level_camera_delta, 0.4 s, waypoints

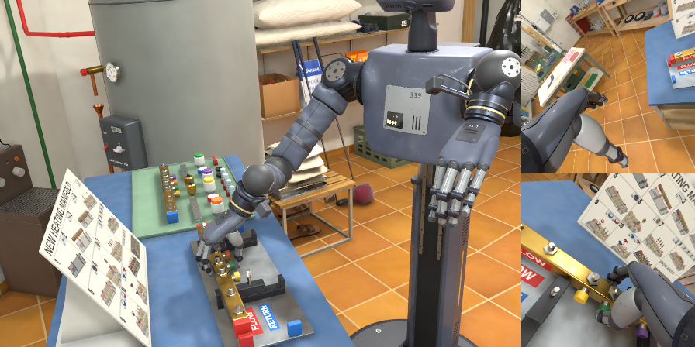R -135 627 987, 0 100 1, -96 0 -28, 47, tips 15 16 124, 23 78 125, 6 78 125, -10 43 56, -22 42 51. L 289 376 737, 0 100 0, 70 0 71, 96, tips 15 12 123, 21 -106 124, 4 -106 125, -13 -107 122, -28 -104 102. Base. Camera 682, -3 38 93, 100 8 0

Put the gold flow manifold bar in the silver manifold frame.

R501502501500500501485t505549480i498473493m500474490r500499500l500500500 L501499501500500500500 B500500500
